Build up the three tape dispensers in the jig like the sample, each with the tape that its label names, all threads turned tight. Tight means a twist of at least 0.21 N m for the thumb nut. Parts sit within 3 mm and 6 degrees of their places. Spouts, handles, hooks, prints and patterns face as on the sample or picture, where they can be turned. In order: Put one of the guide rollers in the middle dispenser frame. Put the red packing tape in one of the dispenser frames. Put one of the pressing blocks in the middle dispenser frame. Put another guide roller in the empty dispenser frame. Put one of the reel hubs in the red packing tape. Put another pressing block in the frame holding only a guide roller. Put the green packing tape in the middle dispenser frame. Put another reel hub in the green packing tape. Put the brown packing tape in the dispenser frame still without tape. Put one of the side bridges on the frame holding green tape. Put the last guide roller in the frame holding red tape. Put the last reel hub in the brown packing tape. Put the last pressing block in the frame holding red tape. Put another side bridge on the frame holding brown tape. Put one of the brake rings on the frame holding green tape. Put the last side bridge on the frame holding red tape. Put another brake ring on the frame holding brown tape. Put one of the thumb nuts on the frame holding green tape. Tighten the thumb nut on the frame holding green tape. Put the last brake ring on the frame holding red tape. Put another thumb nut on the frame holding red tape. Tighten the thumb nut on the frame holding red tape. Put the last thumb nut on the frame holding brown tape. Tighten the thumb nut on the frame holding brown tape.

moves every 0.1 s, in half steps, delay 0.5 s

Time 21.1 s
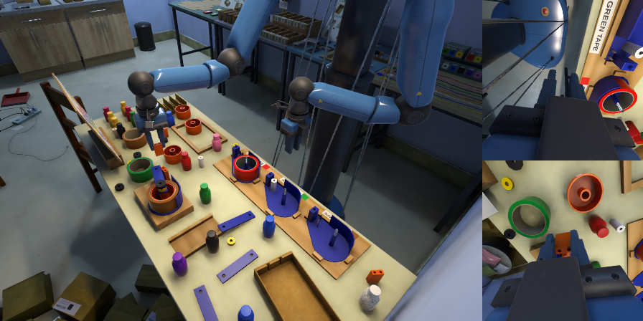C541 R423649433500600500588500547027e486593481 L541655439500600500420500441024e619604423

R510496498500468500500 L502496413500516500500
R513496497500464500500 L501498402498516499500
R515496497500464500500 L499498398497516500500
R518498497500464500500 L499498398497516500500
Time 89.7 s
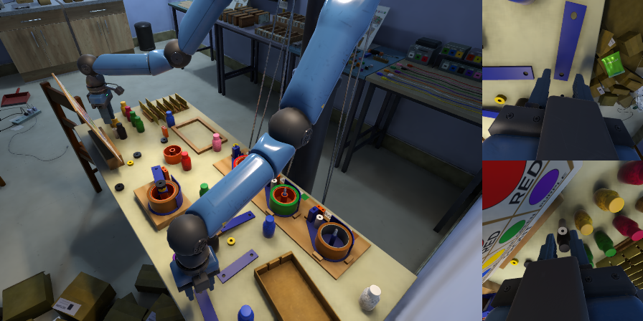C541 R359656484500600500494500600026e438590494 L473670320500600500412500453040e525591378

R503550500 L500530500
R500560500 L498526499
R500552500 L500516500
R498534499
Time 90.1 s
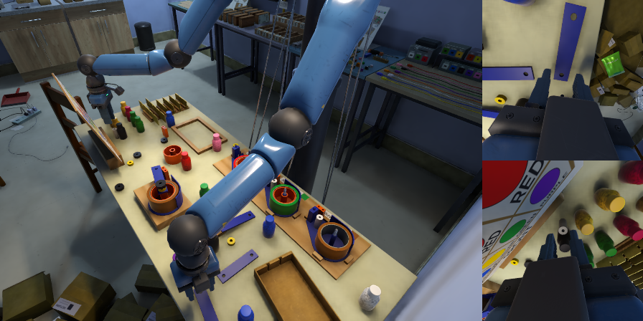C541 R359656484500600500494500600026e438590494 L473670320500600500412500453040e525591378

R500518500
hold
hold
R500498500500500500474 L500500500502500501460
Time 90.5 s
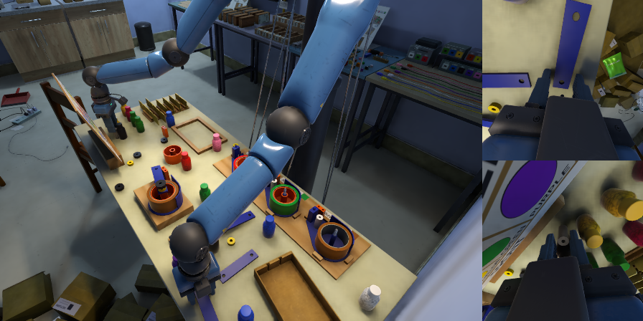C541 R359668484500600500495500600026e436589493 L473677320500600500412500453040e523589376

L500500500
hold
hold
hold
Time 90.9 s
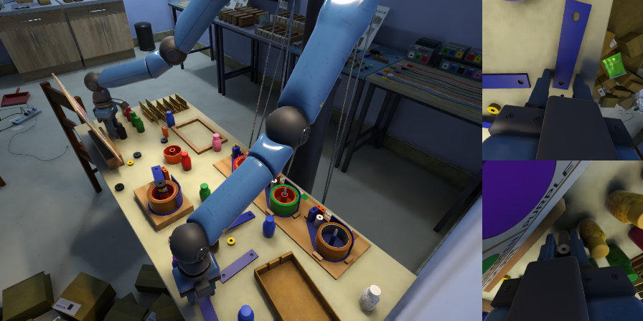C541 R359671484500600500495500600026e434587493 L473677320500600500412500453040e523588375

hold
hold
hold
L500478500
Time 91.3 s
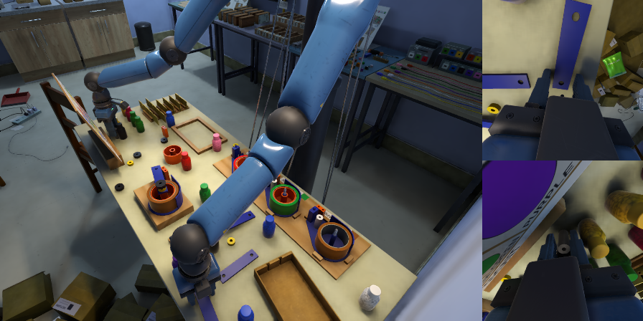C541 R359671484500600500495500600021e434587493 L473677320500600500412500453035e523588375

L503454503
L507432511
L514418524
L523422545
L531436562
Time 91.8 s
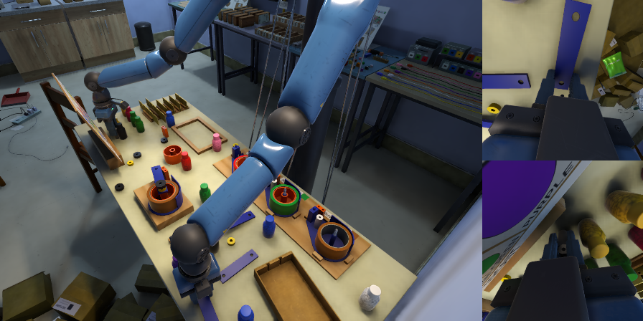C541 R359671484500600500495500600017e434587493 L473677320500600500412500453028e523588375

L540458577501502498500
L543478585
L547492588501502498500
L547498591
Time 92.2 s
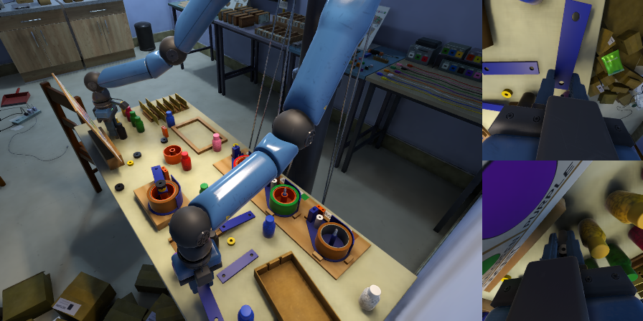C541 R359671484500600500495500600017e434587493 L475663322499600500412499453028e528594381

L547500591500502500500
L547502588
L547502588
L545500590501502498500
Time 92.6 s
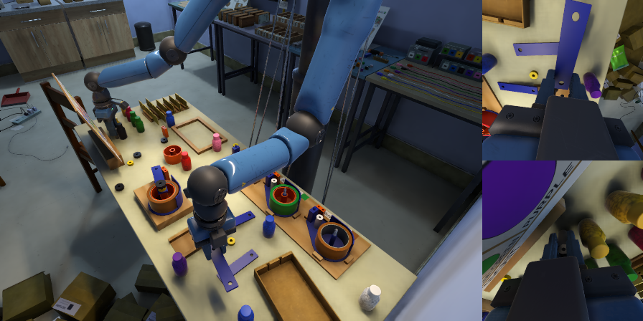C541 R359671484500600500495500600017e434587493 L483653338499600500411500454028e539602395

L547500588
L547500588
L545500587
L545500587502502501500
